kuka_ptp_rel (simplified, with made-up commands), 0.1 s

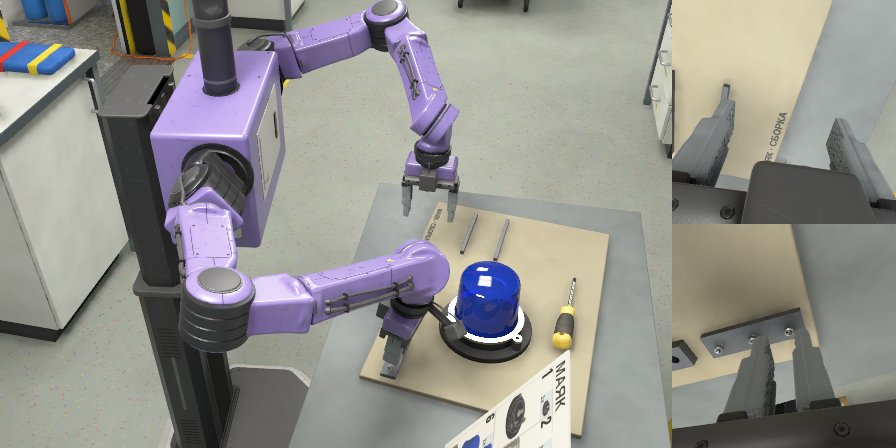R joints 126 77 42 121 71 97 31, 383 -319 914, -17 7 -98, -37 -93 0, 19. L joints 105 20 78 101 -48 -97 8, 440 1 979, 0 0 -100, -98 17 0, 78. Torso joints 753. Base. Camera 388 -1187 1864, -9 79 -61, 100 9 -3

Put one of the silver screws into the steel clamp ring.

R: PTP_REL {A1 -0.51, A2 -0.10, A3 -0.20, A4 0.09, A5 -0.10, A6 -0.80, A7 -0.01}
